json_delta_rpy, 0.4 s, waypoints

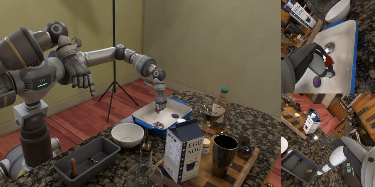R 600 -72 362, 0 0 -100, 100 0 0, 61, tips 13 -11 103, 13 89 104, 5 36 63, -9 34 55, -18 33 51. L 578 430 46, 1 0 -100, -68 74 -1, 17, tips 14 -18 91, 14 -59 92, 5 -37 57, -8 -35 51, -18 -34 46. Camera 1203 -535 718, -55 71 -44, 78 62 3

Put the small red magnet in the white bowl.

{"right": {"position": {"x": 0.3, "y": 0.0, "z": -0.2}, "thumb": {"thumb_x": -0.2, "thumb_y": 0.3, "thumb_z": 0.1}, "index": {"index_x": -0.1, "index_y": 0.2, "index_z": 0.2}, "middle": {"middle_x": -0.2, "middle_y": -0.1, "middle_z": 0.2}, "ring": {"ring_x": 0.0, "ring_y": 0.1, "ring_z": -0.1}, "little": {"little_x": 0.2, "little_y": -0.1, "little_z": 0.1}}, "left": {"position": {"x": 0.4, "y": -4.5, "z": 19.5}, "rotation": {"roll": 0.0, "pitch": 0.1, "yaw": 0.3}, "grip": 0.17, "thumb": {"thumb_x": -0.2, "thumb_y": -1.8, "thumb_z": -0.6}, "index": {"index_x": 0.3, "index_y": 3.8, "index_z": -1.0}, "middle": {"middle_x": 0.0, "middle_y": 0.0, "middle_z": -0.1}, "ring": {"ring_x": -0.1, "ring_y": -0.3, "ring_z": -0.6}, "little": {"little_x": 0.3, "little_y": -0.1, "little_z": 0.1}}}
